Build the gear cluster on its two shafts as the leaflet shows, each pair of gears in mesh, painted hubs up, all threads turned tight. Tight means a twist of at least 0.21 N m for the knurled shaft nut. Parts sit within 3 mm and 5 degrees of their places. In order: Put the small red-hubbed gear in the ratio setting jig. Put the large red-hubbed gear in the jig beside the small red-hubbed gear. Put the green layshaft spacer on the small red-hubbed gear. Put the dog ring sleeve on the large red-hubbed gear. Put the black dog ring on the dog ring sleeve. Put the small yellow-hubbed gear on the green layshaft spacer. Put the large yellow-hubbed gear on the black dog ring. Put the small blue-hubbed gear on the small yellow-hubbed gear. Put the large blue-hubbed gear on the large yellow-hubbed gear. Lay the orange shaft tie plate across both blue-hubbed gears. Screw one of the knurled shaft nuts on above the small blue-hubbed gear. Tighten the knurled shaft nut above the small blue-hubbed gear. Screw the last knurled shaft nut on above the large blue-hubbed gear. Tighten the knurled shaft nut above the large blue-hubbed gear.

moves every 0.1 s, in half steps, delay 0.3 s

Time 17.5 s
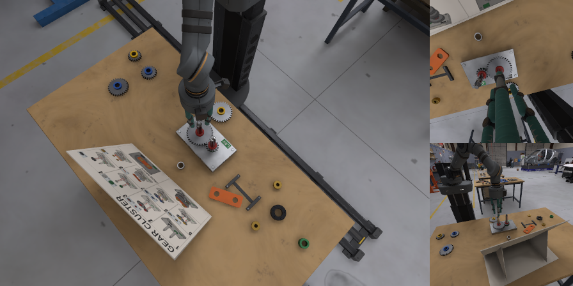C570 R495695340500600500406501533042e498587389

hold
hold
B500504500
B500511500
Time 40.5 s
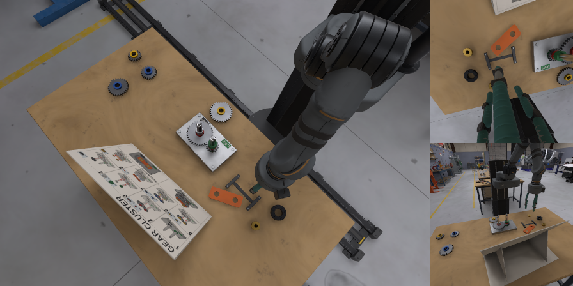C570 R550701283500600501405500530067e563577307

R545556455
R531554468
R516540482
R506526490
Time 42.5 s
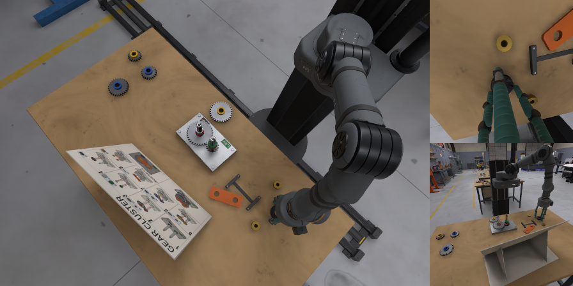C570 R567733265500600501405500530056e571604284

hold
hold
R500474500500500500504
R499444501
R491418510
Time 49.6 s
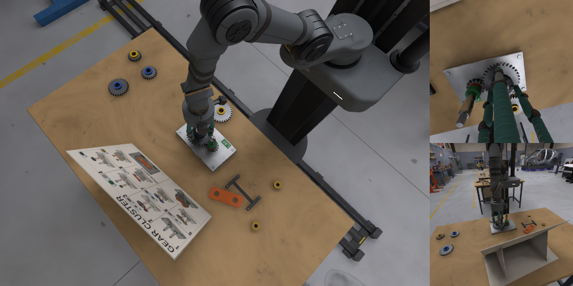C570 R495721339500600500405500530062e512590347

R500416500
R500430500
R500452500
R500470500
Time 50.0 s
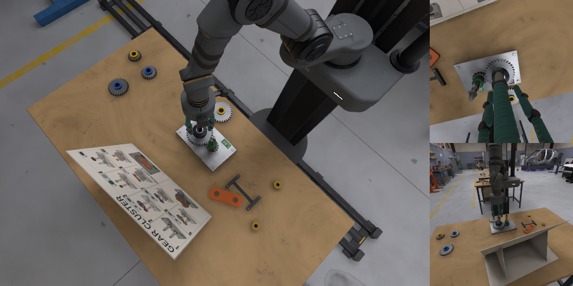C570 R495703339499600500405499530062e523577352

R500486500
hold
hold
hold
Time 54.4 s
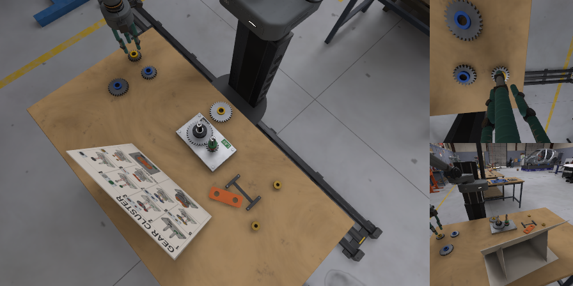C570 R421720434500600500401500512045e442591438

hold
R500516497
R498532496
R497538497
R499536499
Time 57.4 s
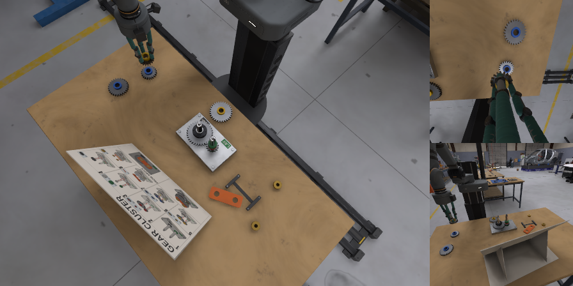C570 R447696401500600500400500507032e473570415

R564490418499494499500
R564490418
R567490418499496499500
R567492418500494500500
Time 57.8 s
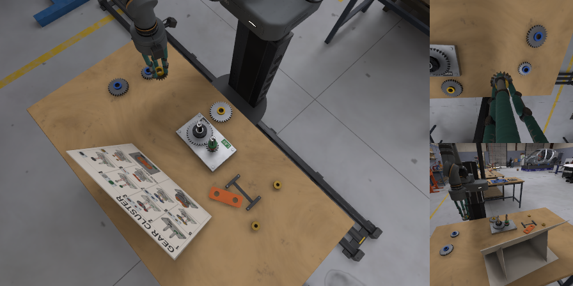C570 R462693383500600501400500503032e484569403

R566496417500494500500
R566496417499496499500
R567496418499496499500
R567496418497494500500
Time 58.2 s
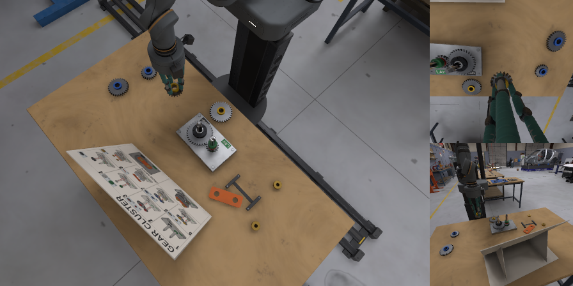C570 R476692365499600501400499500032e495570392

R567498418
R564498418499496499500
R560498423500494500500
R554500433
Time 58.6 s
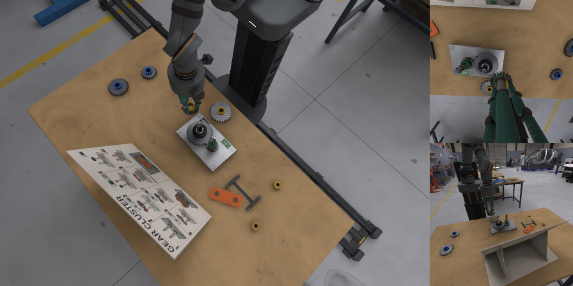C570 R491691346500600500400500496032e505573380

R543504445497496500500
R528508466
R513510482
R504506493
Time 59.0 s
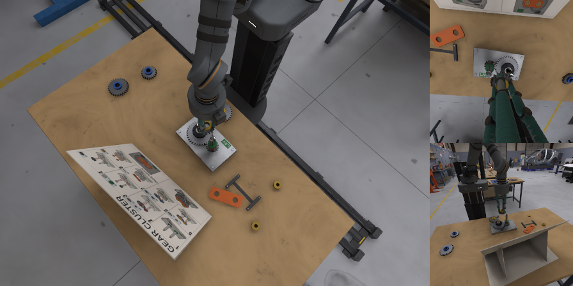C570 R504692330500600501400500493032e513577371

R501502499
hold
hold
hold
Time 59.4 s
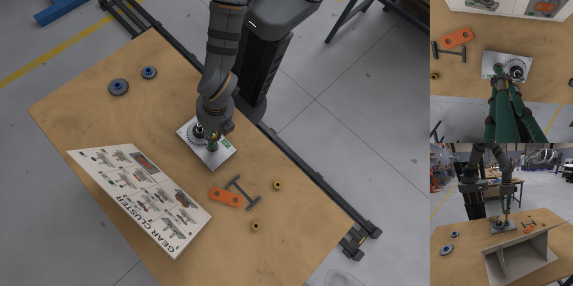C570 R507694326500600500400500492032e514579369

R500514500
R501530501
R503532500
R501526499
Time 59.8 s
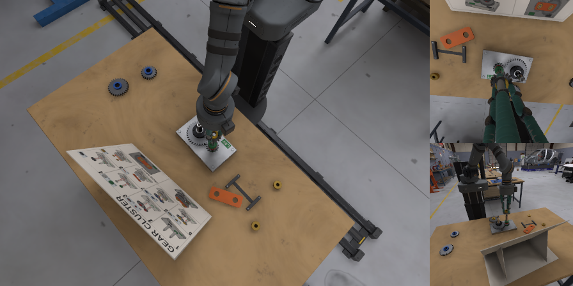C570 R507694326500600500400500492032e514580368

R500528500
R500538503
R500546500
R500548500
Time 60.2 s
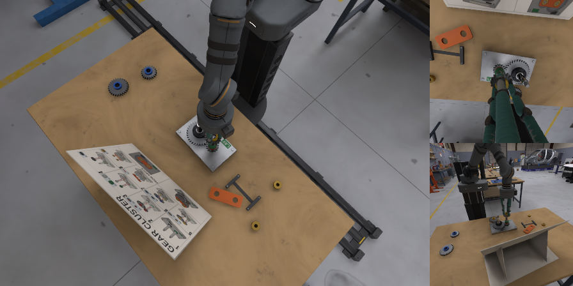C570 R507701326500600500400500492032e513583364

R500536500
R501520501
R501508501
hold
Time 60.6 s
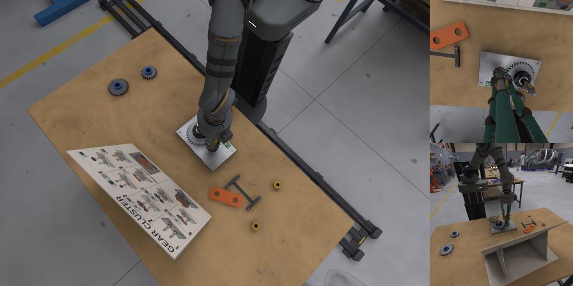C570 R507711326500600500400500492032e513590360

R500500500
hold
R500502500500500500510
hold
hold
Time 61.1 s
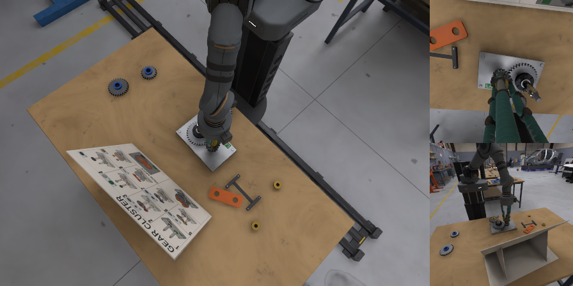C570 R507713326500600500400500492032e512590359

hold
hold
hold
R500474500
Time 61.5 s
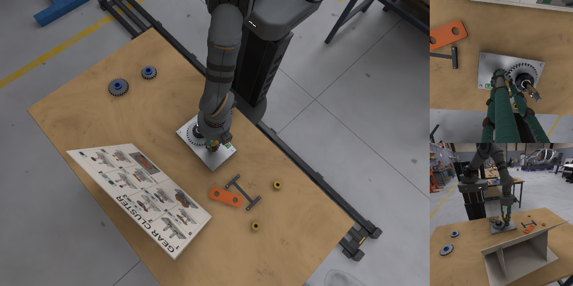C570 R507713326500600500400500492042e512590359

R500448503
R502426513
R506416527500504500504
R512438556501510499500
R518470585503512500500
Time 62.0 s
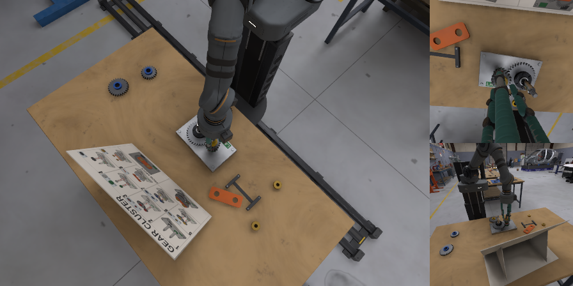C570 R507706327500600500400500492042e513583365

R522492599503514500500
R525502602501514499500
R524522596501514499500
R521542585503512500500
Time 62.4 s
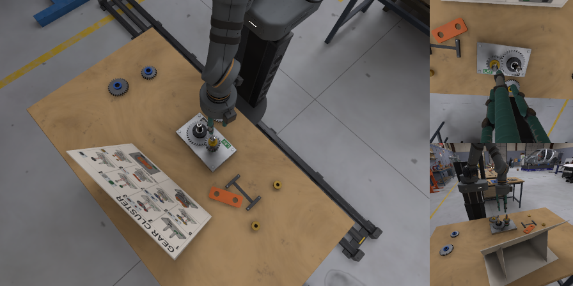C570 R510694341500600499400500499046e516572377

R514560563503508500500
R508570539503506500500e491544447
R504568522
R502556513
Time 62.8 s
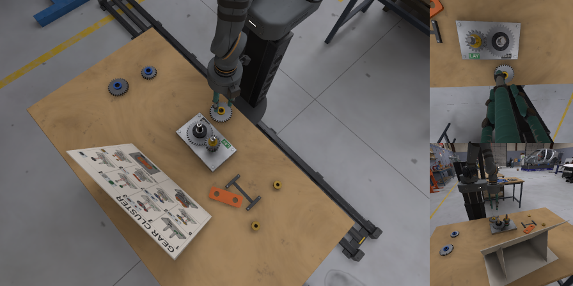C570 R515701361500600499400500509046e517572377

R502546510
R503536505
R502526504
R500514503
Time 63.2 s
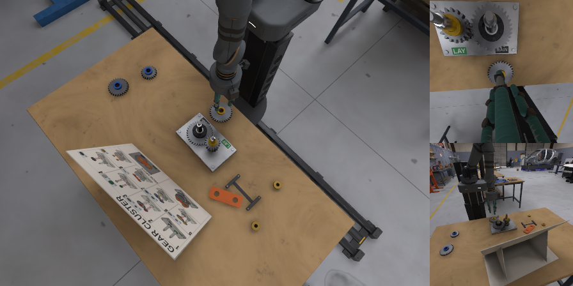C570 R516715365500600500401500511046e516583366

hold
hold
Re499500531
Re497502564
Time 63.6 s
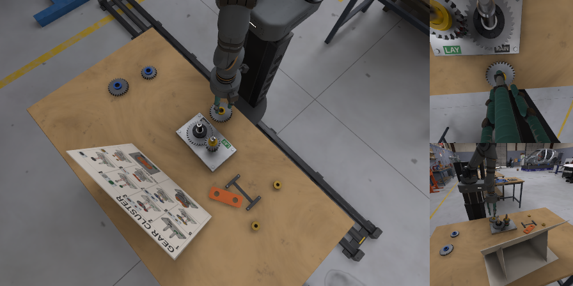C570 R516720366500600500401500511046e516587362

hold
hold
R503500497
R502502494500500500500
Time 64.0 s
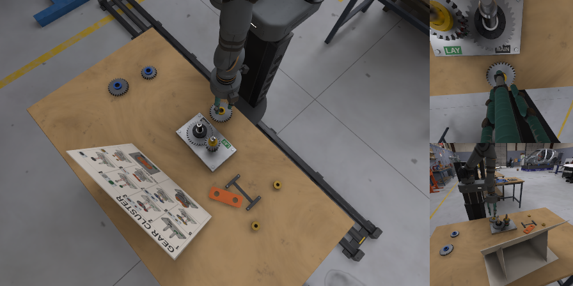C570 R516720366500600500401500511046e516587370

hold
R499500501
R501514501
R501530499e499530489
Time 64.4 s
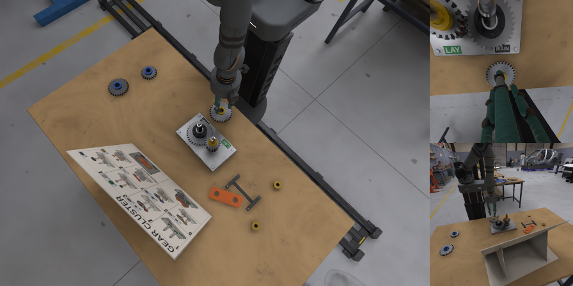C570 R516720366500600500401500511046e516587370

R503538497
R501536499
R501530499
R500522500499500499478
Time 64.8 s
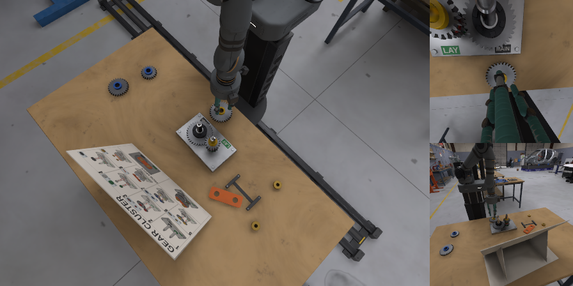C570 R516724366500600500401500511046e516592368

R500512500
R499506501
R500502500
hold
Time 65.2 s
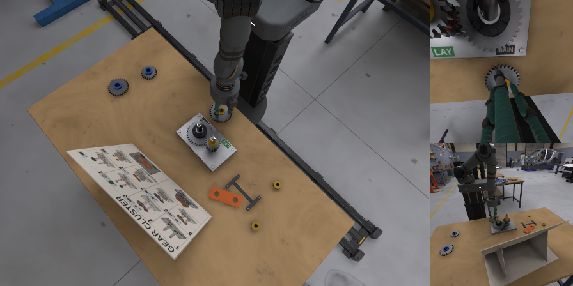C570 R517730366500600500401500511042e516597365

hold
R500474497
R500444497
R499416499
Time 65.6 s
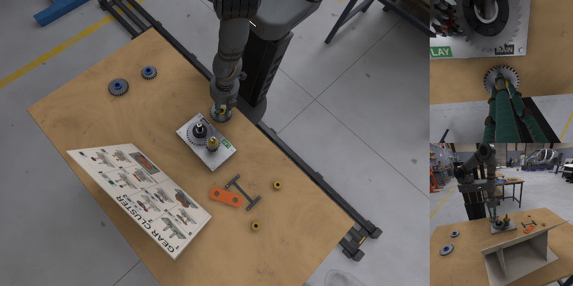C570 R516731366500600500401500511032e516598365

R496396496e493412571
R489390488501502501500e483416589
R482394478500506500500e478434582
R468408464499508499500e473452564
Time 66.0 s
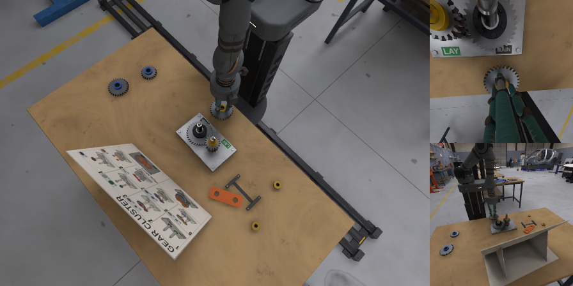C570 R516717365500600500401500511032e515582376

R456424447500510500500e471476536
R443452431499514501500
R437478423497518500500
R442494430499516501500
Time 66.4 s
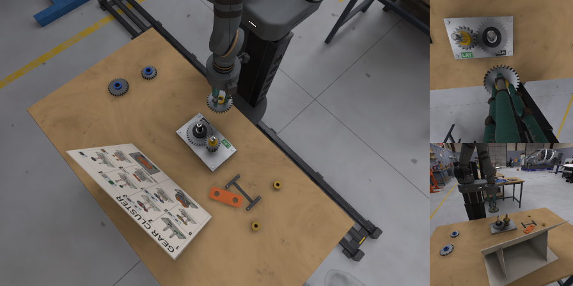C570 R511696359501600501401501516032e509571390

R453500442497512503500
R471506464496508502500
R485510481497504500500
R493506493499502501500
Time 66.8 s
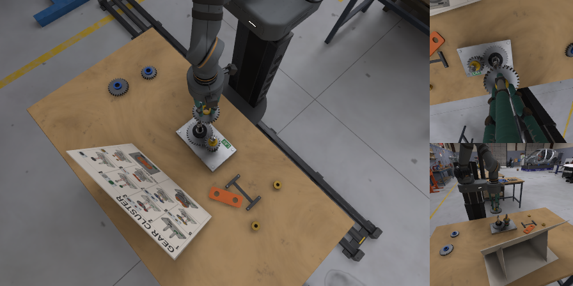C570 R498692344501600501404500527032e503575383

hold
hold
hold
hold
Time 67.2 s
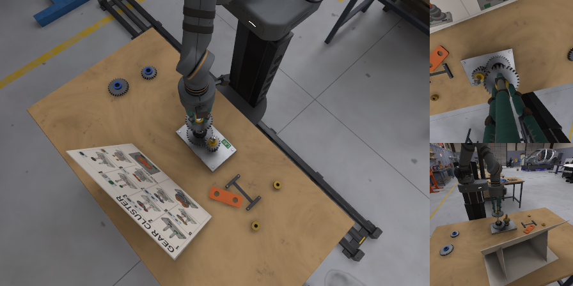C570 R495694340500600500405500530032e501577381

hold
R501512499500504500500
R503526497500510500500
R501528499
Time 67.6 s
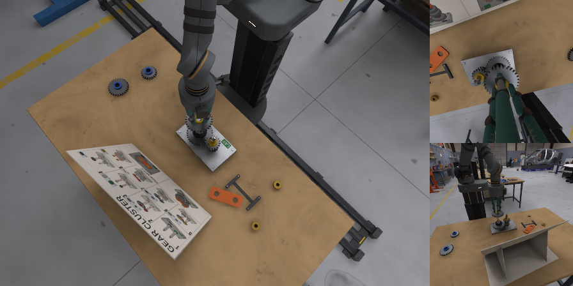C570 R495694340500600500405500530032e502577381

R500522500
R501524501
R501532501
R501538501
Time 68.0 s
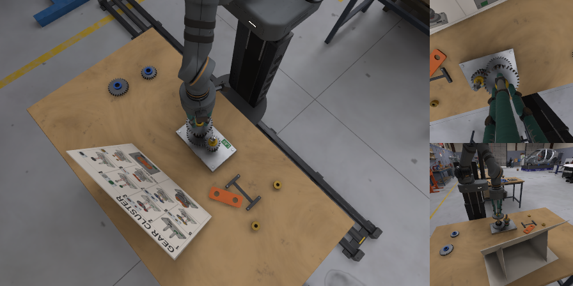C570 R495700340500600500406500534032e501581377

R501538501
R501526501
R501516501
R501512501
